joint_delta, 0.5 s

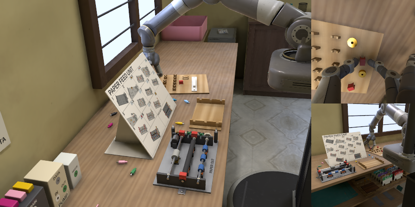R joints 8 63 0 63 -15 61 -50, 768 -95 34, 4 2 -100, 91 41 4, 25, tips 0 -25 176, 30 124 158, 0 23 178, -30 122 159. Torso joints 782. Base. Camera 146 1275 686, 35 -81 -46, -93 -37 -6

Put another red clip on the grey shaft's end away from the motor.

R500500500500500499500488t500507500i500500500m500493500r500502498 B500500500
